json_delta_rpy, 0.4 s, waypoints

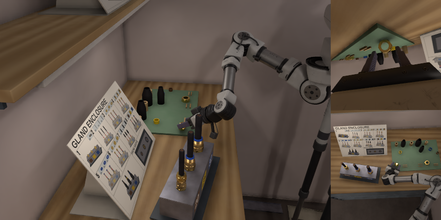R 747 86 48, 75 -33 -58, 41 91 0, 52. Base. Camera 563 1127 708, 22 -84 -49, -97 -24 -1

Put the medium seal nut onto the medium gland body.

{"arm": {"position": {"x": 0.0, "y": -0.4, "z": -19.9}, "rotation": {"roll": 0.1, "pitch": 0.0, "yaw": 0.0}}, "base": {"forward": -0.1, "left": 0.1, "turn_left": 0.0}}
